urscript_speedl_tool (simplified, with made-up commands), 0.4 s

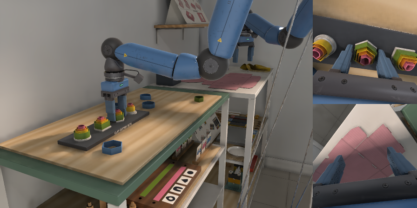R 458 183 1447, 0 100 0, -89 0 -45, 94. L -142 293 883, 0 100 0, -47 0 -88, 53. Base. Camera 335, -1 28 96, 100 2 0

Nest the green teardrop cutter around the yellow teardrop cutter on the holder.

right: speedl(in_tool([0.000, 0.000, 0.000, 0.00, 0.00, 0.00]), a=5)
right: rq_move(0)
left: speedl(in_tool([0.002, 0.002, -0.009, 0.00, 0.00, 0.00]), a=5)
left: rq_move(117)
set_base([0.000, 0.000, 0.000])
